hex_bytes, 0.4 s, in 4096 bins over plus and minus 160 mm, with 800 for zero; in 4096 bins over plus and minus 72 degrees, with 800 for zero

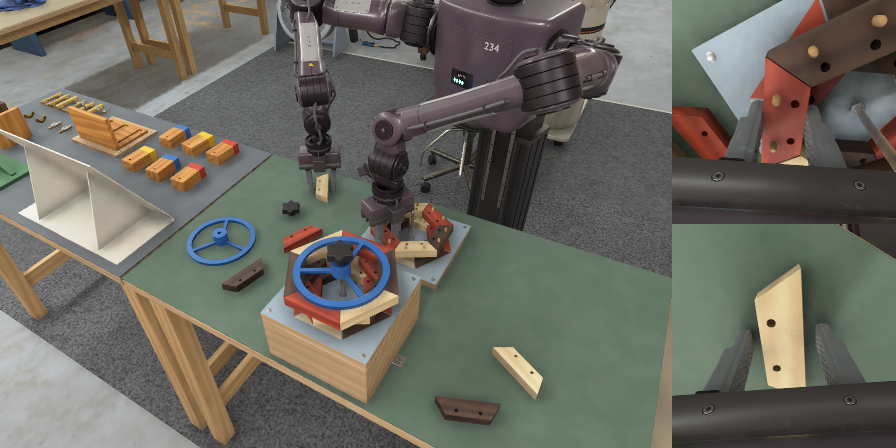R -82 806 1093, 0 100 0, 100 0 -1, 52. L 77 768 831, 0 100 0, 88 0 47, 32. Base. Camera 822, -4 65 76, 100 5 0

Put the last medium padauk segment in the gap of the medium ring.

8058077FA80680B7FFF1080080080080080080093A800800800
